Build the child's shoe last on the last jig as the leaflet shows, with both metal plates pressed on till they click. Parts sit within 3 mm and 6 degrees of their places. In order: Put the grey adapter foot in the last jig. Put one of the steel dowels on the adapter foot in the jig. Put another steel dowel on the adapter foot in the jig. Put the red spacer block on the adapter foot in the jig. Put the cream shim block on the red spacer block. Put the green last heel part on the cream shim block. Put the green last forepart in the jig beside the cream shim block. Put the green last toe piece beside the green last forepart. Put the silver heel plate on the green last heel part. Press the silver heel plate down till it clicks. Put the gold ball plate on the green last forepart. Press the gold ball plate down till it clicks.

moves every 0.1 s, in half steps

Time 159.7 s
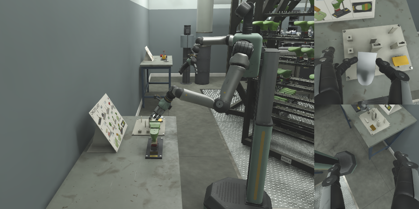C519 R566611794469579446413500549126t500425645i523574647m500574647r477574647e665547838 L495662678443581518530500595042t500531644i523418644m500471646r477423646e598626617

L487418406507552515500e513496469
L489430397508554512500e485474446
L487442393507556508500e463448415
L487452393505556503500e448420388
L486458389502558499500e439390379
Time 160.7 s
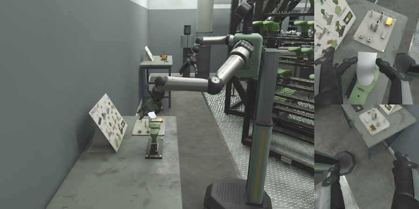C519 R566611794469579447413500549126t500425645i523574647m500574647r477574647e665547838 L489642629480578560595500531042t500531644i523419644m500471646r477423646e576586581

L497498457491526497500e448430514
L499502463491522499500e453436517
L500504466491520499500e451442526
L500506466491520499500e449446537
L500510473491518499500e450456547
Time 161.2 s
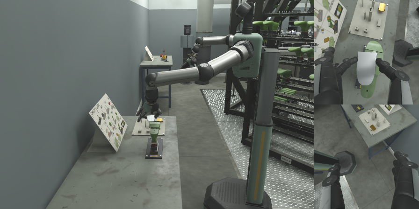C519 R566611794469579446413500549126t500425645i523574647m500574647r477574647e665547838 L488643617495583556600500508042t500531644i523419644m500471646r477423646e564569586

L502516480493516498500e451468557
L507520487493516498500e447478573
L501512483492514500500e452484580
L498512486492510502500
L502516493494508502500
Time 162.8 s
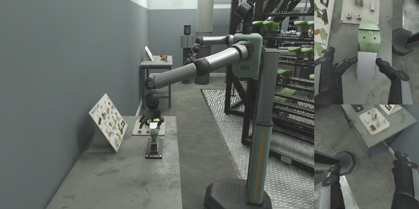C519 R566611794469579446413500549126t500425645i523574647m500574647r477574647e665547838 L492650605501586552600502495042t500531644i523419644m500471646r477423646e560563588

L511518494501500502500
L504512501
L503506501
hold
hold
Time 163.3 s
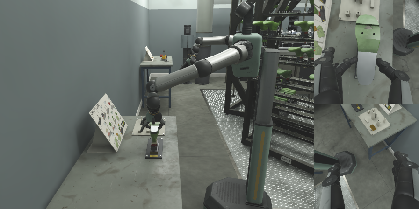C519 R566612794470579446413500549126t500425645i523574647m500574647r477574647e665547838 L494654603500585552600502496042t500531644i523419644m500471646r477423646e561564587

hold
hold
hold
L504496505
hold
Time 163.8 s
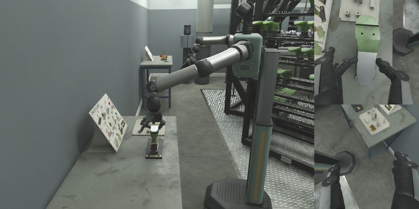C519 R566611794469579446413500549126t500425645i523574647m500574647r477574647e665547838 L494654604500585552600502496042t500531644i523419644m500471646r477423646e562564587

L505496503
hold
L504498501
hold
hold
L501500497
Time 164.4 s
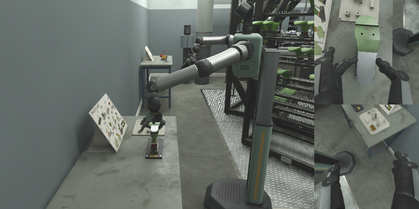C519 R566611794469579446413500549126t500425645i523574647m500574647r477574647e665547838 L494654604500585552600502496042t500531644i523419644m500471646r477423646e562564586

L503502495501500502500
L503502497
L504502501
L504504501
L504506501
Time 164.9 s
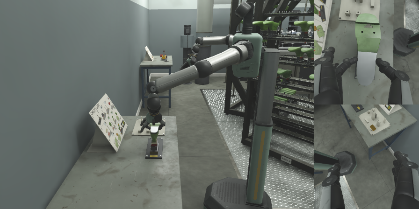C519 R566611794469579446413500549126t500425645i523574647m500574647r477574647e665547838 L494655603500585553600503496042t500531644i523419644m500471646r477423646e561565587

L504508501
L503506501
hold
hold
L504500501
hold
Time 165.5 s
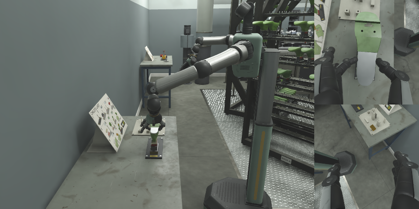C519 R566611794469579446413500549126t500425645i523574647m500574647r477574647e665547838 L494657603500585553600503496042t500531644i523419644m500471646r477423646e561566588

Lt500489498m500517496
L504498501t500499500m500502500
Lt500501500m500499500
hold
Lt500501500
Lt500501500m500500499
Lt500505500m500496500
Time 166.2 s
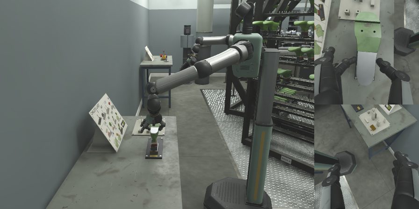C519 R566611794469579446413500549126t500425645i523574647m500574647r477574647e665547838 L494657603500585553600503496047t500533645i523419644m500469647r477423646e561566588

Lt500508500i500490494m500493500r500488493
L504494501t500507500i500485490r500481489
L504486501t500503500i500484489m500496500r500481488
L497478499i500488491m500499500r500485490
L486472494502500499500i500492494r500491493e473486536
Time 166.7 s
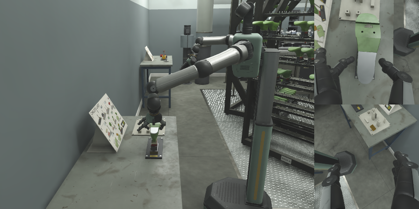C519 R566611794469579446413500549126t500425645i523574647m500574647r477574647e665547838 L494655603500585553600503496059t500539645i523405635m500462646r477405635e561564588

L473476488i500495496e458490561
L460486481500498500500e456512579
L462494485498500501500i500499499r500499499e470526566
L476502491i500498498r500499499e486524536
L491506492e495518516
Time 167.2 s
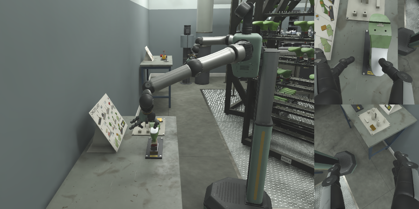C519 R566612794470579446413500549126t500425645i523574647m500574647r477574647e665547838 L484652599500585553600502496059t500539645i523399631m500462646r477398630e553567602

Le499512509
hold
hold
hold
hold
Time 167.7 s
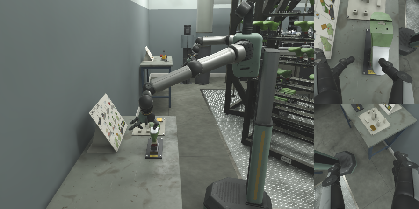C519 R566611794469579446413500549126t500425645i523574647m500574647r477574647e665547838 L484652598500585553600503496059t500539645i523399631m500462646r477398629e553568603

L504504501
L504508501
L504508501
L504512501
L504518501
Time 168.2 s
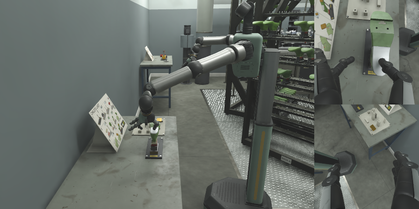C519 R566611794469579446413500549126t500425645i523574647m500574647r477574647e665547838 L484653598500585553600502496058t500539644i523399631m500462646r477398629e553569603

L504522499
L502526499t500501501
L501500497500500500500t500502502
L502500499
hold
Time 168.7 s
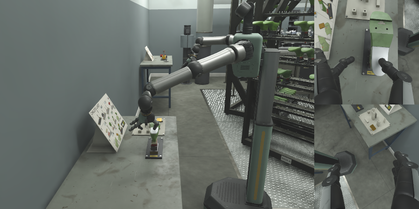C519 R566612794469579446413500549126t500425645i523574647m500574647r477574647e665547838 L484653599502585553600500496058t500539645i523399631m500462646r477398629e553569604

L504502499499500504500
hold
Lt500499500
hold
Le503498495
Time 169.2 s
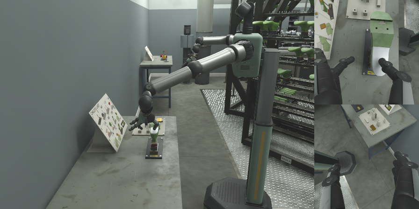C519 R566611794469579446413500549126t500425645i523574647m500574647r477574647e665547838 L484653599500585553600502496059t500539645i523399631m500462646r477398629e553569603

Le505488484
Le507486481
L502496499t500504499m500497500
L502480499t500508499m500493500
L493464511501494504500t500511499m500490500
